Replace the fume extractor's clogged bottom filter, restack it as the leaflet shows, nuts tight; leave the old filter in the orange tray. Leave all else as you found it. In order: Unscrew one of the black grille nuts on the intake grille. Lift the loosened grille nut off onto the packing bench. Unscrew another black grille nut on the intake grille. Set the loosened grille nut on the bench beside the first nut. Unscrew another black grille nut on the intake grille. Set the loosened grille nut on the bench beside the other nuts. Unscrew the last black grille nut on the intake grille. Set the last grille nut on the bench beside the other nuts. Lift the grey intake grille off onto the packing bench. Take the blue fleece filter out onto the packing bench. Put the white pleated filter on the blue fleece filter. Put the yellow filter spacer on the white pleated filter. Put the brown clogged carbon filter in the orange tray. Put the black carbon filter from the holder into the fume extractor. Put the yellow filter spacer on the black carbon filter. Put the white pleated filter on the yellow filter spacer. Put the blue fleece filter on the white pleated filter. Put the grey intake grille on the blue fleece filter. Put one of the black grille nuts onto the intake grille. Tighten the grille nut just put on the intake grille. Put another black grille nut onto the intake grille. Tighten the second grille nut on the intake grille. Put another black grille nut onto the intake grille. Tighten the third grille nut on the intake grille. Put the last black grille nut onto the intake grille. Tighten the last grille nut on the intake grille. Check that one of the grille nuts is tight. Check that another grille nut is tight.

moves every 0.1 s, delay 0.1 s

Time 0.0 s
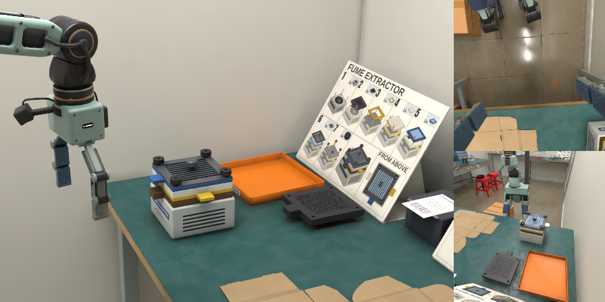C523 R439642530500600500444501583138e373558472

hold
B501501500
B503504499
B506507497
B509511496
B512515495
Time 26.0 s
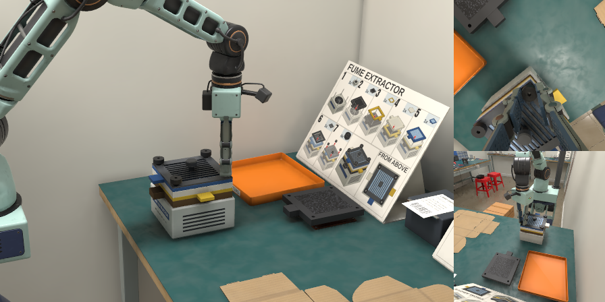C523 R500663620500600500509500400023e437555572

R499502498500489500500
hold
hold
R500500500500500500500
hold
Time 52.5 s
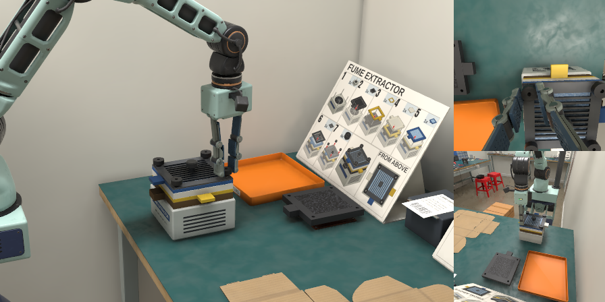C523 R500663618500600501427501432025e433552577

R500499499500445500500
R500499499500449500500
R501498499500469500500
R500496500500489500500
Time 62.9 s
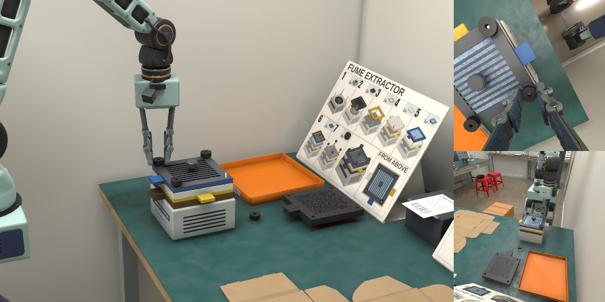C523 R462664633500600500403500474025e408542586

R501500501500447500500
R500500501500448500500
R500501501500448500500
R500501500500448500500
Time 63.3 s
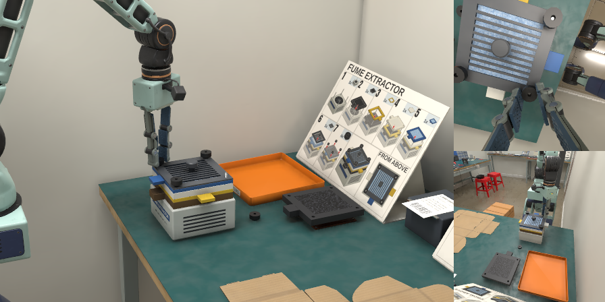C523 R462664633500600500450500413025e410542584

R500501500500447500500
R500501500500448500500
R500501500500451500500
R500501500500470500500
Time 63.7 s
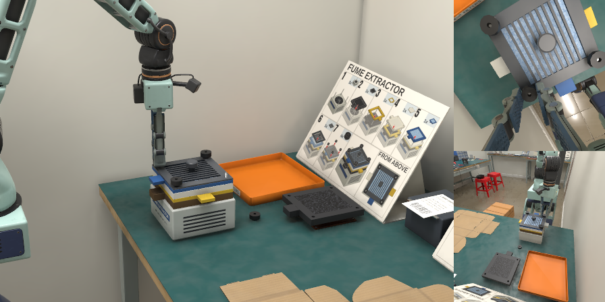C523 R462663633500600500528500404025e412542581

hold
hold
R500501499500500500500
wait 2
R500501499500523500510
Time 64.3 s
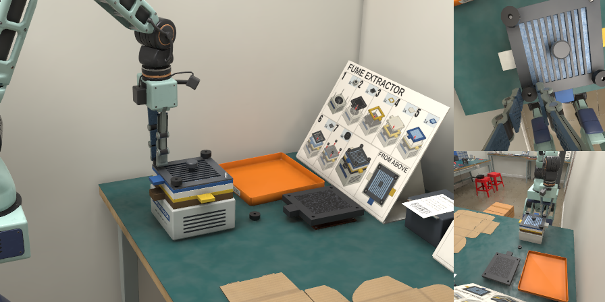C523 R462663633500600500544500410025e413542580

R500501500500547500500
R500500500500555500500
R500499500500555500500
R500500500500554500500
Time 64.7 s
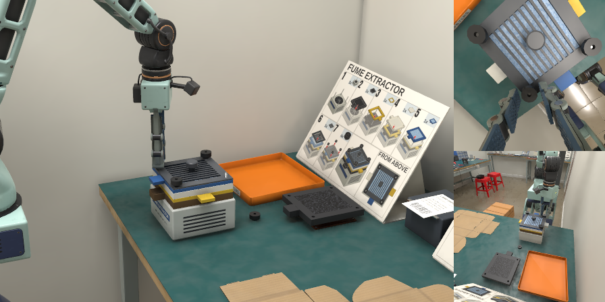C523 R462664633500600500489500401035e412542582

R500500501500554500500
R500500500500554500500
R500500500500555500500
R500500500500554500500
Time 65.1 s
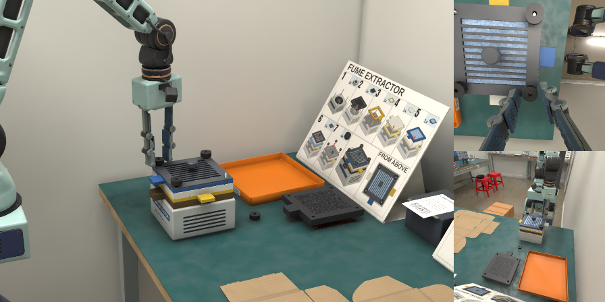C523 R462664633500600500419500441035e410542584

R500500500500554500500
R500500500500555500500
R500500500500555501500
R500500500500555501500
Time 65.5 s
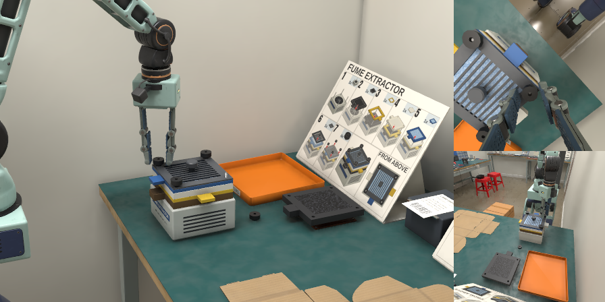C523 R462664633500600500402500520035e408542586

R500500500500554500500
R500500500500555500500
R500500500500554500500
R500500500500555500500
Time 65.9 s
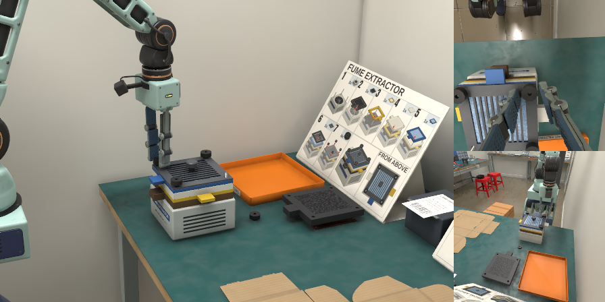C523 R462664633500600500449500586035e407542588

R500500501500555500500
R500500501500554500500
R500500500500554500500e494500507
R500500500500554500500
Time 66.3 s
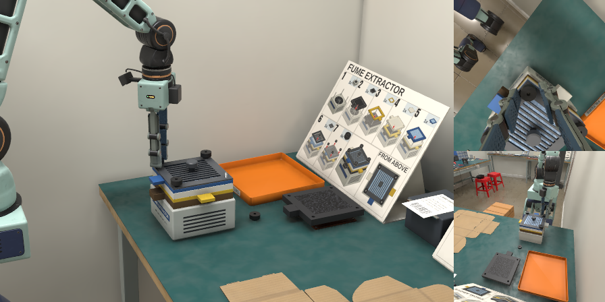C523 R462664633500600500531500595035e405542590

R499500500500556500500
R500500500500556500500
R500500500500555500500
R500500500500555500500
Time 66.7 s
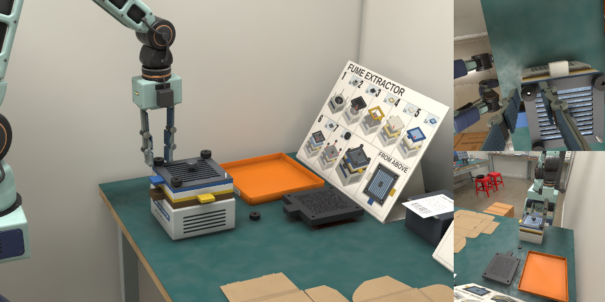C523 R462664633500600500591500541035e403542593

R500500500500555500500
R500500500500555500500
R500500500500547500484
R500500501500508500500
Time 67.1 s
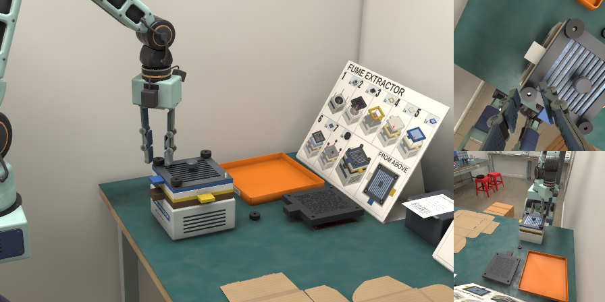C523 R462664633500600500591500459035e401542595

R500500500500467500500
R500499500500448500500
R500500500500445500500
R501500500500444500494
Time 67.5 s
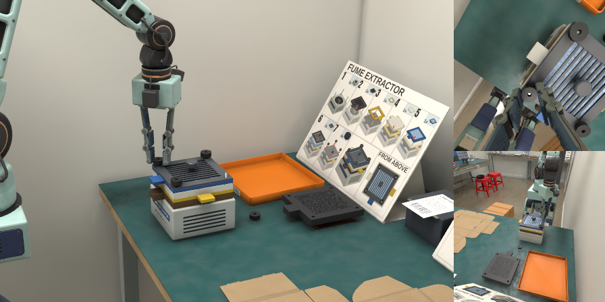C523 R462664633500600500599500485025e402542594

R501500500500445500500
R501500500501446500500
R501500500501446500500
R501500500500445499500
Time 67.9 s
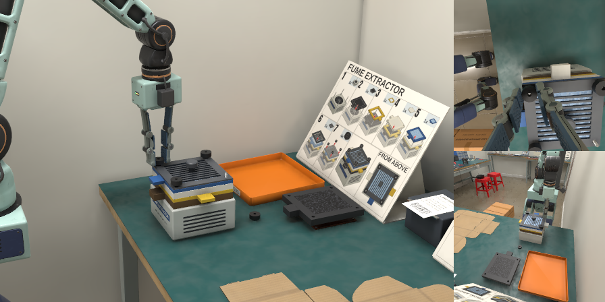C523 R462664633500600500577500564025e404542592

R501500500500445499500
R502500500500445499500
R502500500500445500500
R502500500500444500500
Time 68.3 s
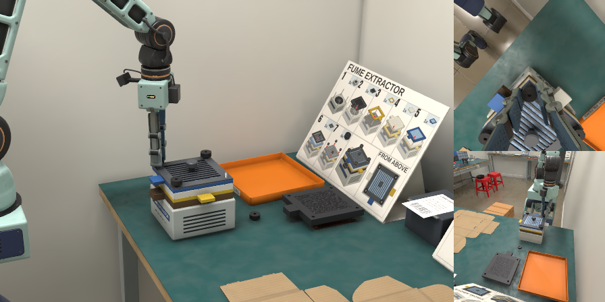C523 R461664633500600500504500600025e405542590

R502500500501444500500
R502500501501446500500
R501500501500445499500
R501500501500445499500
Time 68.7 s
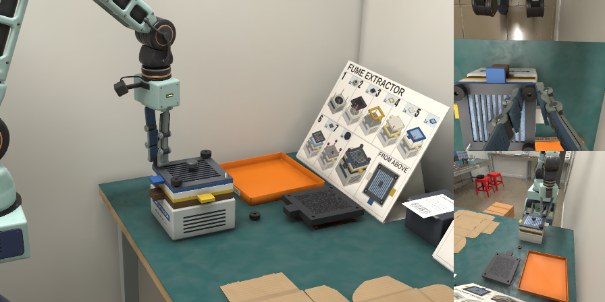C523 R462664633500600500428500570025e407542588

R501500501501446500500
R501500501501445500500
R501500501500446500500
R501500501500445499500
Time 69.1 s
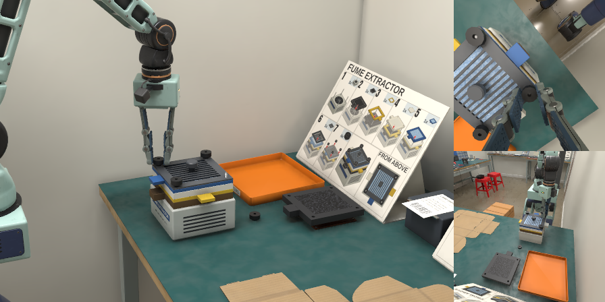C523 R462663633500600500400500493024e408542586

R501500501500445500500
R500500501500445500500
R500500501501444500500
R500500500501446500500
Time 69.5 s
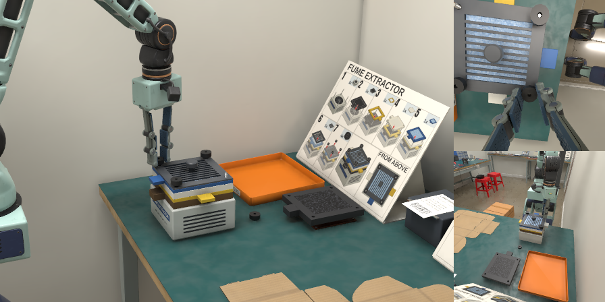C523 R462663633500600500439500421024e410542584

R500500500500445500500
R500500500500445500500
R500500500501449500500
R500500500500468500500
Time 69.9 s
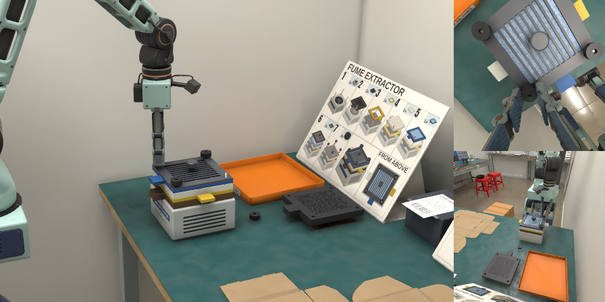C523 R462663633500600500517500401024e412542581

R500500499500489500500
hold
hold
R500500499500523500510
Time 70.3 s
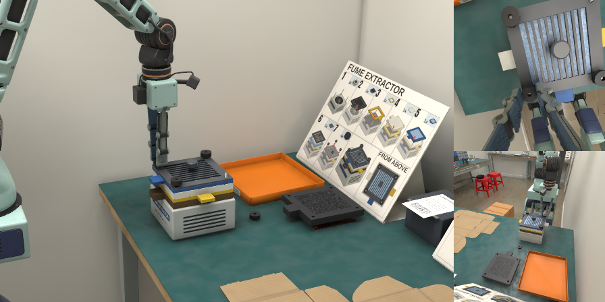C523 R462663633500600500544500410024e413542580

R500500499500547500500
R500500500500555500500
R500500501500556500500
R500500501500556500500
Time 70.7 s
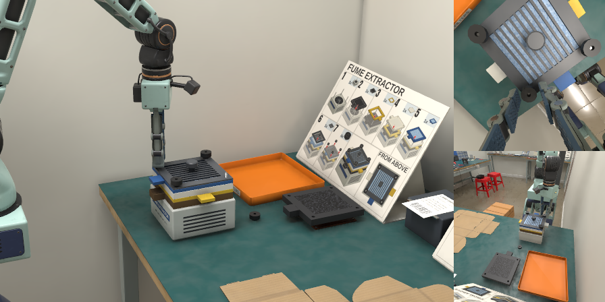C523 R462663633500600500491500400035e412542582

R500500500500555500500
R500500500500555500500
R500500500500554500500
R500500500500555500500
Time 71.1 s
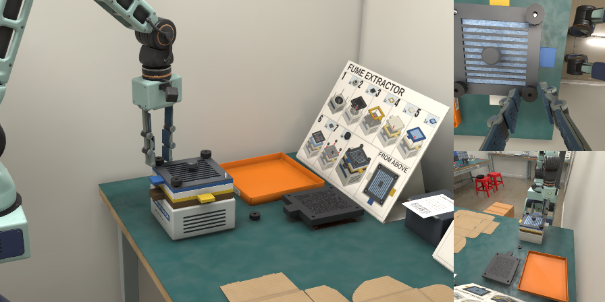C523 R462663633500600500420500440035e410542584

R500500500500554500500
R500500500500554500500
R500500500500555500500
R500500500500555500500e494500507
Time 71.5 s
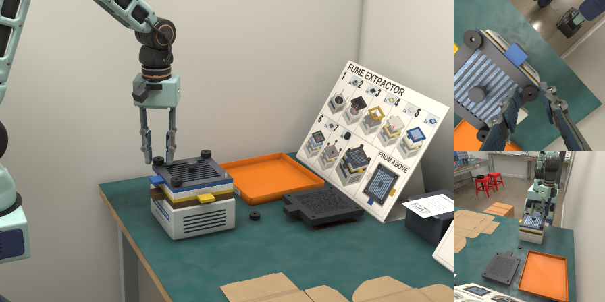C523 R462663633500600500402500520035e408542586

R500500500500555501500
R499499501500554501500
R500500500500555500500
R500500500500556500500
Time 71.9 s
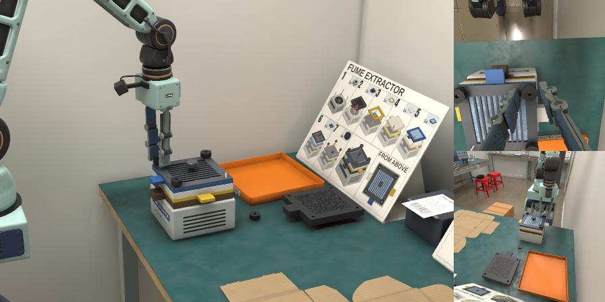C523 R462663633500600500449500586035e406542589

R500500500500556500500
R500500500500554500500
R500500500500554500500
R500500500500555500500
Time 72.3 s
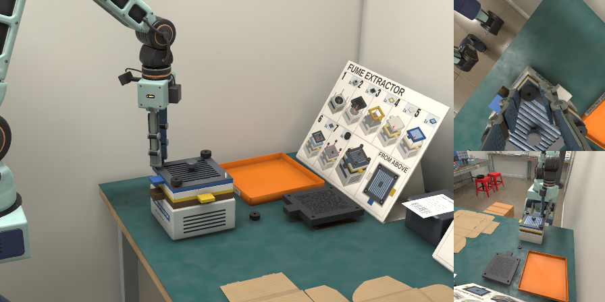C523 R462663633500600500531500595035e404542590

R500500501500554500500
R500500501500554500500
R500500500500554500500
R500500500500555500500
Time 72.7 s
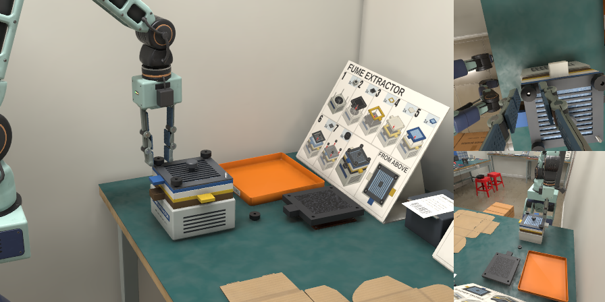C523 R462663633500600500591500541035e403542593

R500500500500555500500
R500500500500554500500
R500500500500547500484
R500500500500509500500
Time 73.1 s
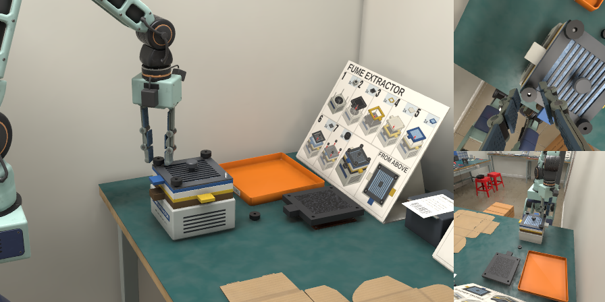C523 R462663633500600500592500460035e401542595

R500500500500467500500
R500500500500449500500
R500500500500446500500
R501500500500445500500
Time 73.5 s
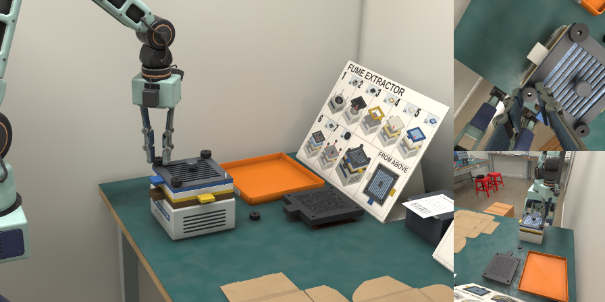C523 R462663633500600500599500486024e402542594

R501500500500444500500
R501500499500445500500
R501500500500445500500
R501500500500444500500
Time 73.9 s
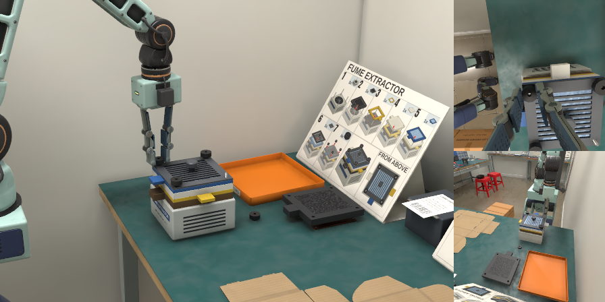C523 R462663633500600500577500564023e403542592

R502500500500445500500
R502500500500446500500
R502500500500444500500
R502500500500445500500
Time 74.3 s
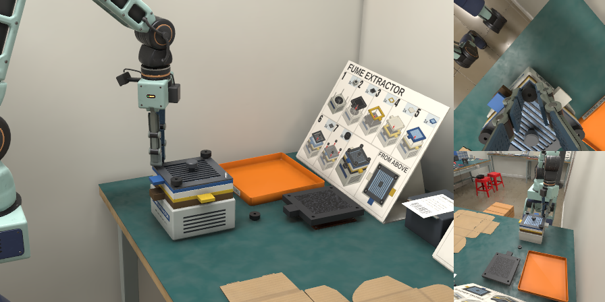C523 R461663633500600500504500600023e405542590

R502500500500445500500
R502500501501446500500
R502500501501445500500
R502500501500446499500
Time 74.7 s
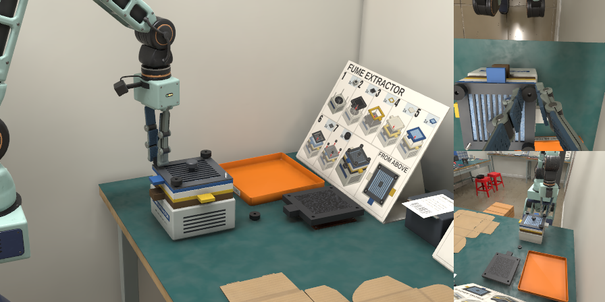C523 R461663633500600500428500569024e407542587

R501500501501445499500
R501500501501444500500
R501500501500445500500
R501500501500446500500
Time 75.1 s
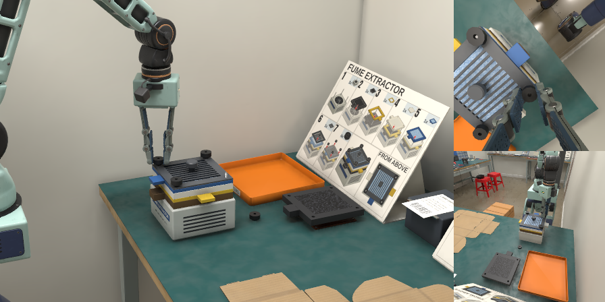C523 R462663633500600500400500492023e408542585

R500500501500445500500
R500500501500444500500
R500500501500445500500
R500500500500446500500
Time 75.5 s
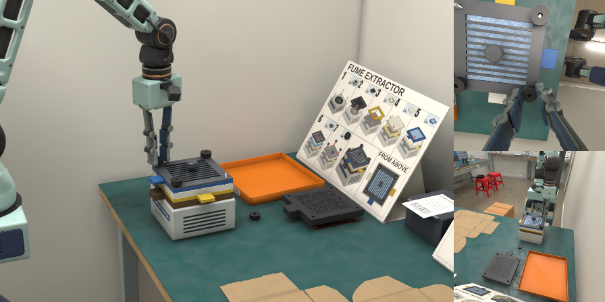C523 R462663633500600500439500421023e410542583

R500500500501445500500e501500497
R500500500500445500500
R500500500500449500500
R500500500500468500500
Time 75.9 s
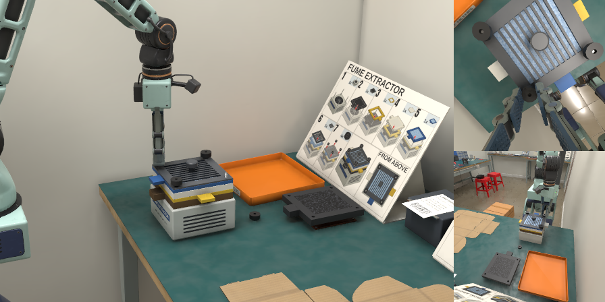C523 R462663633500600500517500401024e412542582

R500500499500489500500
hold
hold
R500500499500523500511
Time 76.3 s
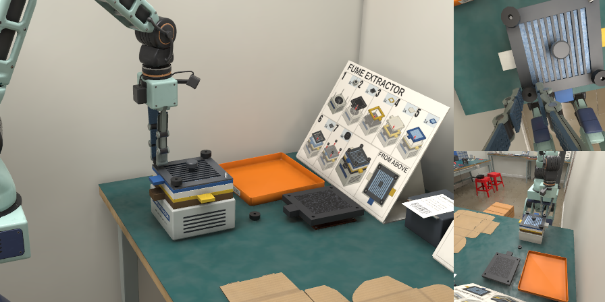C523 R462663633500600500544500410023e412542581

R500500499500547500500
R500500500501555500500
R500500501500554500500
R500500500500554500500
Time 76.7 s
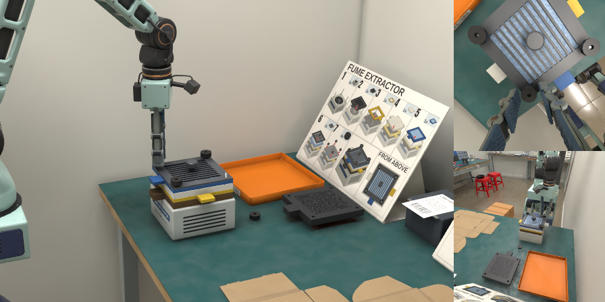C523 R462663633500600500490500401035e411542582

R500500500500555500500
R500500500500555500500
R500500501500555500500
R500500500500555500500
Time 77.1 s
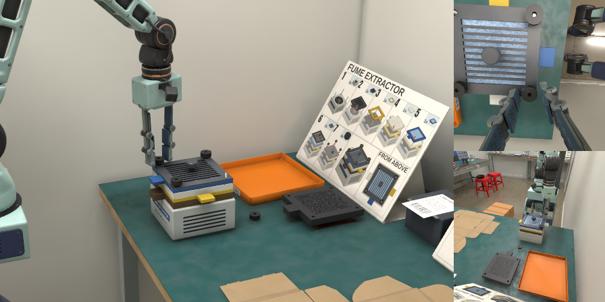C523 R462663633500600500420500441035e409542585

R500500500500555500500
R500500500500555500500
R500500500500554500500
R500500500500555501500
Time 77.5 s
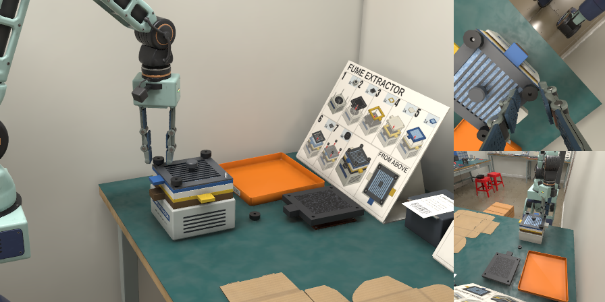C523 R462663633500600500402500520035e407542586

R500500500500555501500
R500500500500554500500
R500500500500554500500
R500500500500555500500
